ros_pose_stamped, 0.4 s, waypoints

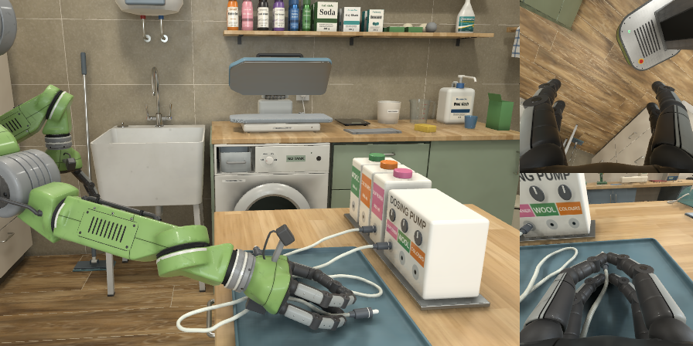R 176 -785 33, 35 -86 -36, -93 -37 0, 0, tips 18 -4 148, 18 6 148, -18 9 149, -18 -9 149. L 385 -57 35, 0 0 -100, -86 51 0, 126, tips 18 74 147, 18 -74 147, -18 -74 147, -18 74 147. Base. Camera -430 -879 400, 91 34 -26, 35 -94 1
right_pose: {position: {x: 0.1765, y: -0.7849, z: 0.0332}, orientation: {x: 0.684, y: -0.461, z: 0.468, w: 0.317}}
right_gripper: {position: 0.0000}
right_thumb: {thumb_x: 0.0184, thumb_y: -0.0043, thumb_z: 0.1476}
right_index: {index_x: 0.0184, index_y: 0.0062, index_z: 0.1484}
right_middle: {middle_x: -0.0184, middle_y: 0.0094, middle_z: 0.1487}
right_ring: {ring_x: -0.0184, ring_y: -0.0088, ring_z: 0.1490}
left_pose: {position: {x: 0.3852, y: -0.0571, z: 0.0353}, orientation: {x: 0.492, y: -0.870, z: 0.000, w: 0.001}}
left_gripper: {position: 0.1261}
left_thumb: {thumb_x: 0.0184, thumb_y: 0.0740, thumb_z: 0.1466}
left_index: {index_x: 0.0184, index_y: -0.0741, index_z: 0.1465}
left_middle: {middle_x: -0.0184, middle_y: -0.0741, middle_z: 0.1465}
left_ring: {ring_x: -0.0184, ring_y: 0.0741, ring_z: 0.1465}
base: {forward: 0.0000, left: 0.0000, turn_left: 0.000}

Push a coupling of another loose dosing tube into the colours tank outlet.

right_pose: {position: {x: 0.1765, y: -0.7849, z: 0.0332}, orientation: {x: 0.685, y: -0.460, z: 0.468, w: 0.316}}
right_gripper: {position: 0.0090}
right_thumb: {thumb_x: 0.0184, thumb_y: -0.0159, thumb_z: 0.1465}
right_index: {index_x: 0.0184, index_y: 0.0153, index_z: 0.1463}
right_middle: {middle_x: -0.0184, middle_y: 0.0161, middle_z: 0.1461}
right_ring: {ring_x: -0.0184, ring_y: -0.0157, ring_z: 0.1463}
left_pose: {position: {x: 0.3850, y: -0.0571, z: 0.0361}, orientation: {x: 0.492, y: -0.870, z: 0.000, w: 0.001}}
base: {forward: 0.0002, left: 0.0000, turn_left: 0.000}
